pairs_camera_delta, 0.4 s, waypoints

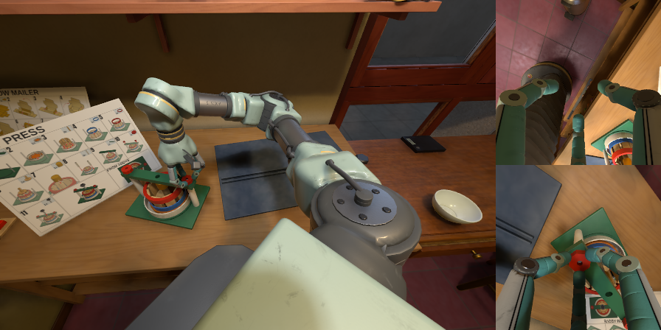R -182 35 549, -1 70 72, -97 16 -18, 25, tips 0 -20 146, 21 7 147, -16 11 145. L -532 261 256, -1 69 72, -86 -37 35, 60, tips 0 38 147, 33 -19 147, -33 -19 146. Base. Head -49 46. Camera 586, 0 -69 -72

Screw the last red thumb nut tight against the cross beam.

R: position x=+0 y=+0 z=-1 rotation rx=-0.1 ry=+0.8 rz=+0.6 grip=-22 thumb thumb_x=+0 thumb_y=+11 thumb_z=-5 index index_x=-21 index_y=-2 index_z=-8 middle middle_x=+8 middle_y=-11 middle_z=-6 | L: position x=+0 y=+1 z=-1 grip=-1 thumb thumb_x=+0 thumb_y=+0 thumb_z=+0 index index_x=+0 index_y=+0 index_z=+0 middle middle_x=+0 middle_y=+0 middle_z=+0 | base forward=+0 left=+0 turn_left=+0.0
